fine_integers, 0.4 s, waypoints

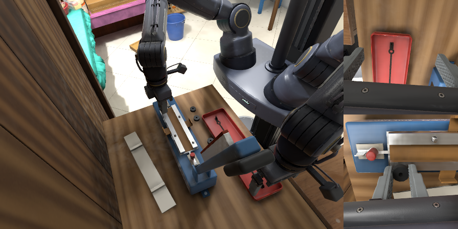R 499 -31 114, 0 0 -100, 5 100 0, 23. L 378 372 133, 0 0 -100, 99 -13 0, 110. Base. Camera 658 457 666, -24 -60 -76, -88 47 -10
49913,-3054,11373,721,31388,-10,2300,37817,37166,13279,-23621,-20705,26,11000,0,0,0

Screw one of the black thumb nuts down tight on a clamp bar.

49895,-3223,11437,738,31388,-12,1184,37830,37160,13275,-23621,-20704,27,11000,-20,-14,0
